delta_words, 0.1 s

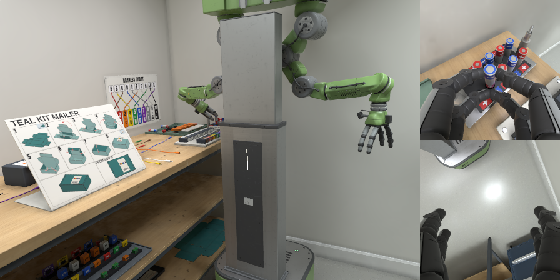R 665 333 1206, 0 100 0, 87 0 50, 126, tips 18 -74 147, 18 74 147, -18 74 147, -18 -74 147. L 10 283 1943, 67 65 34, 44 2 -90, 11, tips 18 13 145, 18 -14 145, -18 -4 145, -18 5 145. Base. Camera 370, -1 22 98, 100 5 0

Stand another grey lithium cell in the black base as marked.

R right 0 L down 8 tipaway 1 tipright 1 close 11t500472483i500540474m500537471r500463471 B500500500
